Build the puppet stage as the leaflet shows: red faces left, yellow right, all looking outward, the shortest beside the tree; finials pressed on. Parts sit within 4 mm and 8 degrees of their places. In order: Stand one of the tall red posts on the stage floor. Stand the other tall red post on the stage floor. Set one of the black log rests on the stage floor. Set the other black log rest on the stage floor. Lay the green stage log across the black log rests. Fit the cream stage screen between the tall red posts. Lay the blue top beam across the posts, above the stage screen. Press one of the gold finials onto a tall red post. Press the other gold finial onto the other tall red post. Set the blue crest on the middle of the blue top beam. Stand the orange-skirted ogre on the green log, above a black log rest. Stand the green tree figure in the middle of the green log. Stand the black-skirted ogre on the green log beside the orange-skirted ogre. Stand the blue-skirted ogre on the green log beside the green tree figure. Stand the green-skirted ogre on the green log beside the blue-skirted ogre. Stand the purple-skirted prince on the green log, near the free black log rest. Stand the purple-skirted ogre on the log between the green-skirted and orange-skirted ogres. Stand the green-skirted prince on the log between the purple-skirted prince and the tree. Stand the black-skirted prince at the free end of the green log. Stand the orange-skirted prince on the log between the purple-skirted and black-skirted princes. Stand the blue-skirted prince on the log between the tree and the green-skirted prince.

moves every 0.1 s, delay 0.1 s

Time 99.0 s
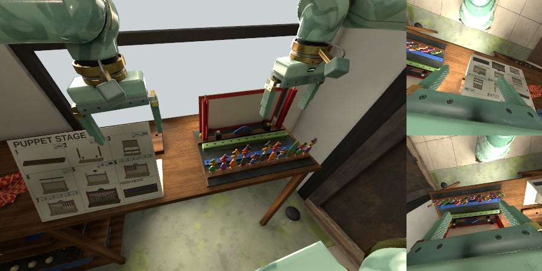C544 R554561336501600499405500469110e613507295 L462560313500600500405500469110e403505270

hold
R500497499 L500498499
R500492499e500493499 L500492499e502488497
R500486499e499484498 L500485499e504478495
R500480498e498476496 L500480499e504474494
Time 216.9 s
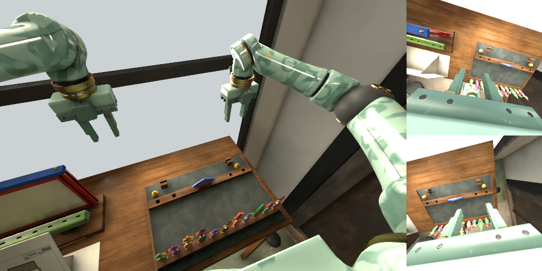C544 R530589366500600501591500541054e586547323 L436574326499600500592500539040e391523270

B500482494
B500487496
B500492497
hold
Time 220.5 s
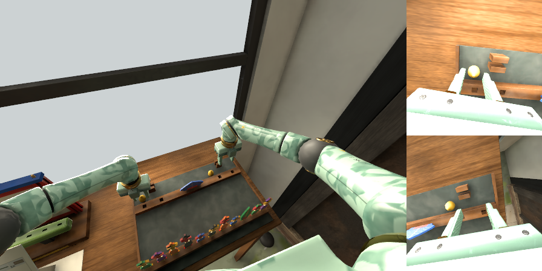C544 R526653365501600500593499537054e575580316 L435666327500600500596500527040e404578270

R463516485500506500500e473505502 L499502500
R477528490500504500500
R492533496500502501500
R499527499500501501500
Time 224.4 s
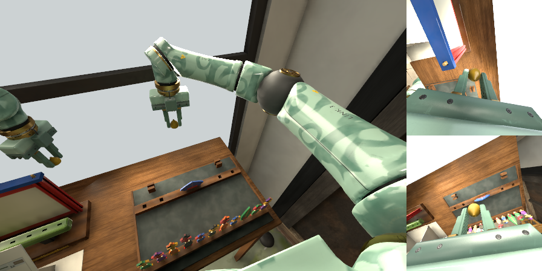C544 R476589356500600500597500523027e542541327 L377601329500600500496500600027e378541257

L470468500500487500500
L477475501500491500500
L488486501500495501500
L497495500
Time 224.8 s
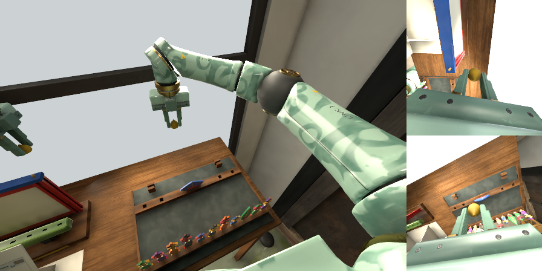C544 R476589356500600500597500523027e542541327 L365589330501600500478500598027e379536258

hold
L500500499
hold
hold
hold
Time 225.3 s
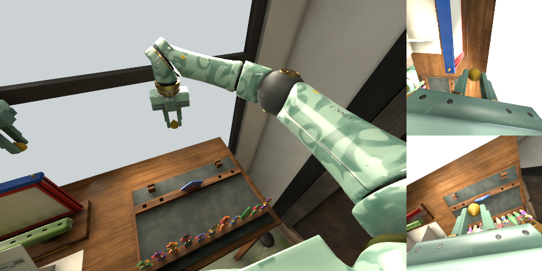C544 R476589356500600500597500523027e542541327 L364588330500600500477500597027e379536259

L500500500
hold
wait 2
B499502501
B498508503
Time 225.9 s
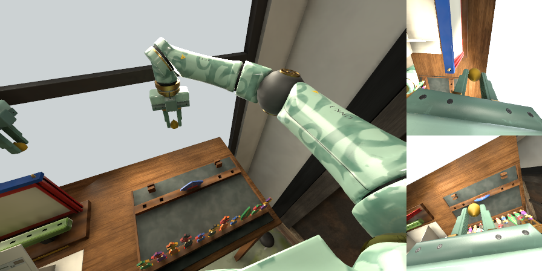C544 R476589356500600500597500523027e541541327 L364588330499600500477500597027e379536258

B496516505
B493525508
L497501497500500499500 B491532511
B490536513
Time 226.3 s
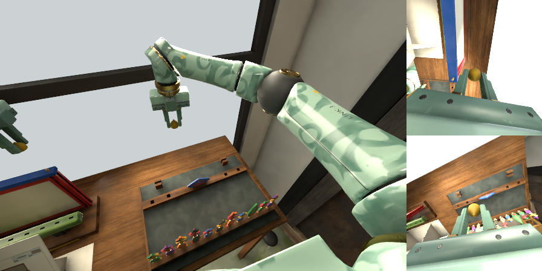C544 R476589356500600500597500523027e543541327 L364588330499600500477500597027e380536260

B489539513
L501499500 B488540513
B488539513
B489537513
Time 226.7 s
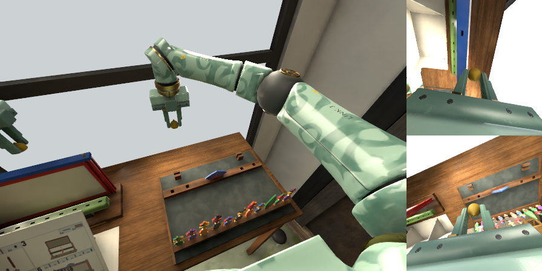C544 R476589356500600500597500523027e542541327 L364588330500600500477500597027e379536259

B491533512
B493526509
B495519506
B497511504
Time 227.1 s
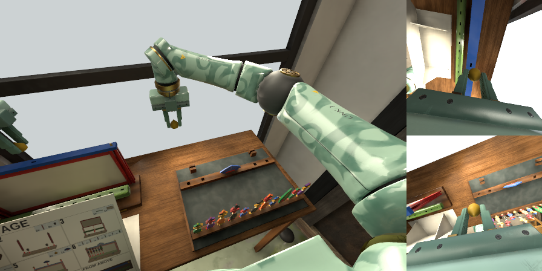C544 R476589356501600500597499523027e544541328 L365589330500600500477500597027e381536260

B499505502
B502510504
B505522508
B507534511
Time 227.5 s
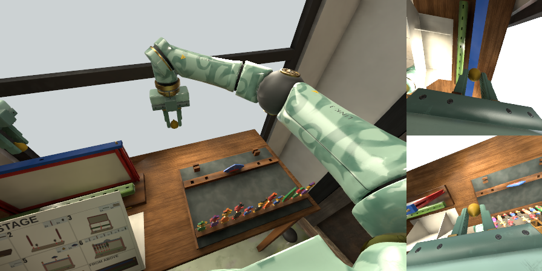C544 R476589356499600500597501523027e539541327 L364588330499600500477500597027e377536258

B508543514
B509549517
B510550517
B510547516
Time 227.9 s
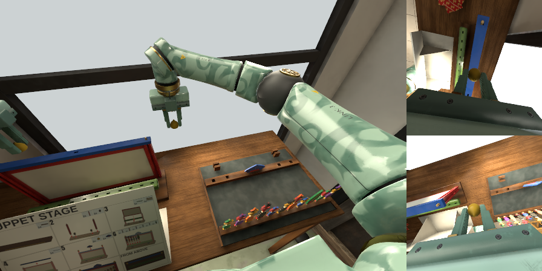C544 R476589356500600500597500523027e546541327 L364589330500600500477500597027e383536260

B508542514
B506534512
B505523508
B503510504
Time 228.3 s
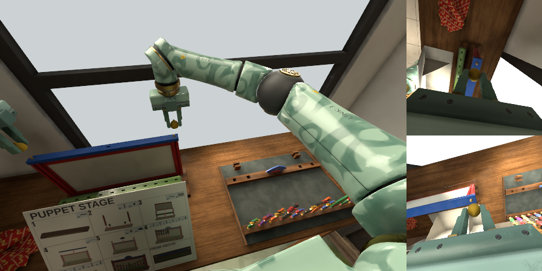C544 R477589356501600500597499523027e545541327 L365589330501600500477500597027e382536260

hold
hold
hold
hold
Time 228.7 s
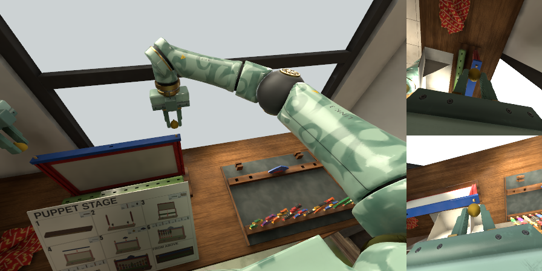C544 R476589356500600500597500523027e541541327 L364588330500600500477500597027e378536259

hold
hold
hold
hold
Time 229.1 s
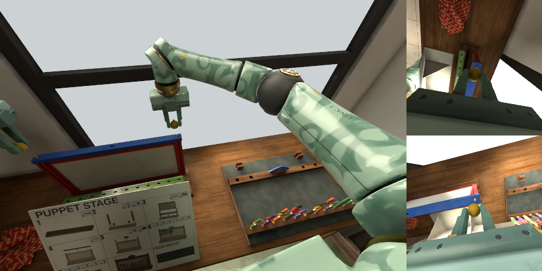C544 R476589356500600500597500523027e542541327 L364588330500600500477500597027e379536259

hold
R500510500 L500511503
R502521501500501500500 L502521507
R502521502 L502521506
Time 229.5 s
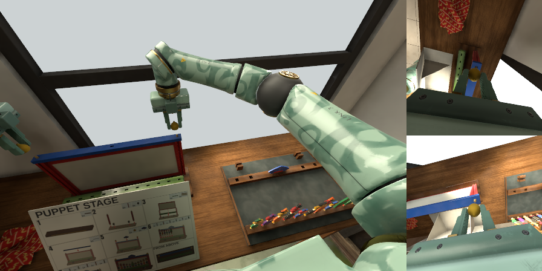C544 R476592356500600500597500523027e542542327 L365592331500600500477500597027e380537260

R501516501 L501516502
R500508499 L500508500
L500502499
hold
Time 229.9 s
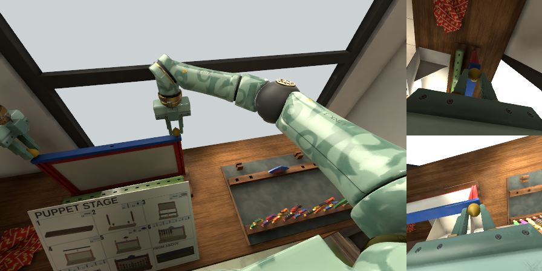C544 R477598357500600500597500522027e542546327 L365598332500600500477500597027e381541261

hold
hold
hold
L500498499
hold
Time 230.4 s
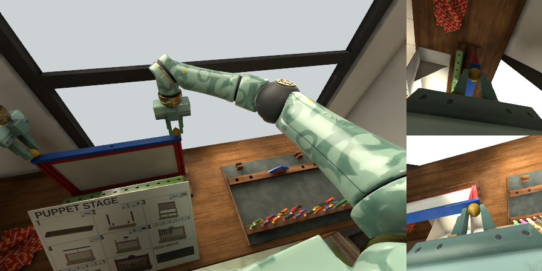C544 R477598357500600500597500522027e542546327 L365598332500600500477500597027e381541261

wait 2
L501500500
L501502500500501500500
L501504500
L501504500
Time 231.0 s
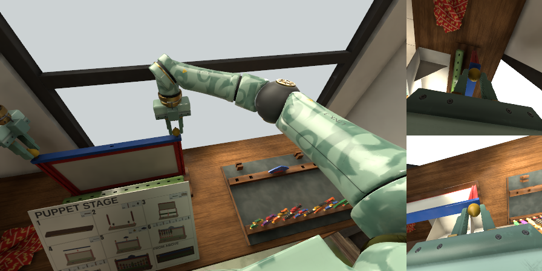C544 R477598357500600500597500522027e542546327 L365598332500600500478500597027e381541261

L501504499
L500505499
L500507499
L500500500
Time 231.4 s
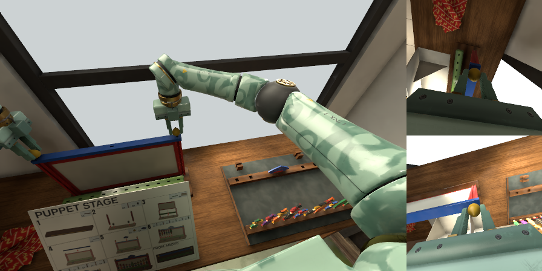C544 R476598357500600500597500522027e542546327 L365599332500600500478500598027e381541262

hold
hold
hold
hold
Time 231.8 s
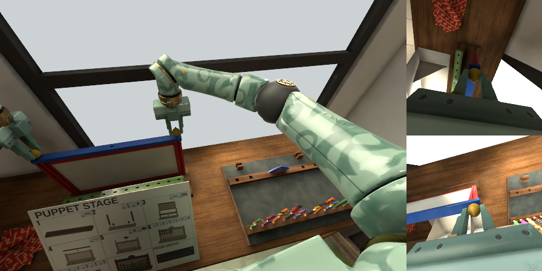C544 R477598357500600500597500522027e542546327 L365599332500600500478500598027e381541261

L500499499
hold
L500498499
L501495499
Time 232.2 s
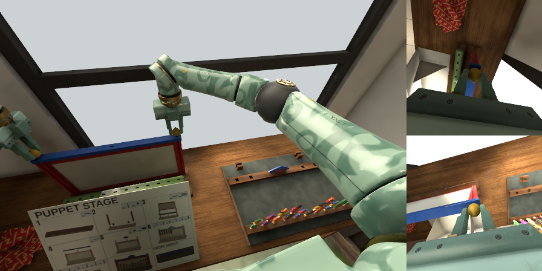C544 R477598357500600500597500522027e542546327 L365599332500600500478500598027e381541261

hold
hold
L500499500
hold
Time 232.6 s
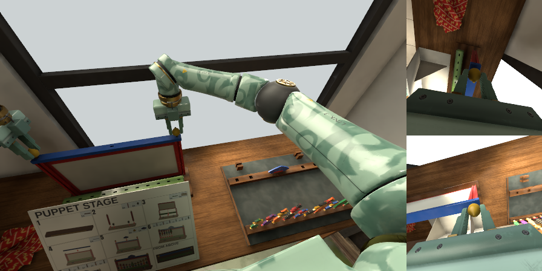C544 R477598357500600500597500522027e542546327 L365598332500600500478500598027e381541261

hold
L500501499500500499500
L500502499500499498500
L500503499
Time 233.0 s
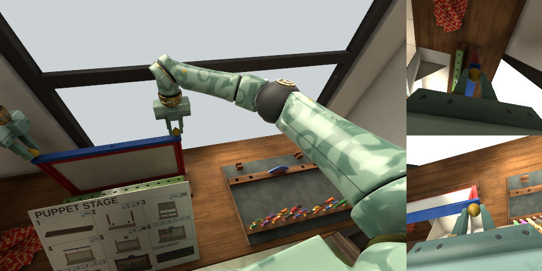C544 R477598357500600500597500522027e542546327 L365598332501600500478500597027e381541262

L500504499
L500504500
L500504500
L501504499
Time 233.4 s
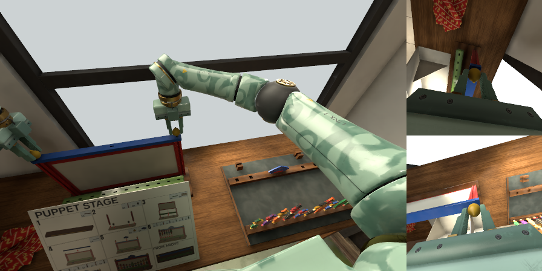C544 R477598357500600500597500522027e542546327 L365600332502600500477501597027e381542262

L500504499
L500505499
L500507500
L501508500
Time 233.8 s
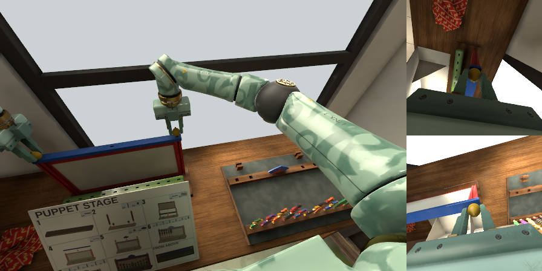C544 R476598357500600500597500522027e542546327 L365601332502600500477500597027e381543262

L500499500
hold
hold
hold
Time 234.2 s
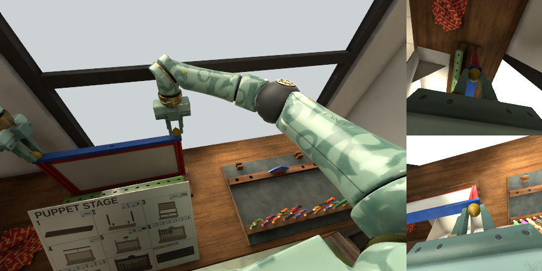C544 R477598357500600500597500522027e542546327 L365601332502600500477501597027e382543262

hold
hold
hold
R501501500
R502503499 L501499499
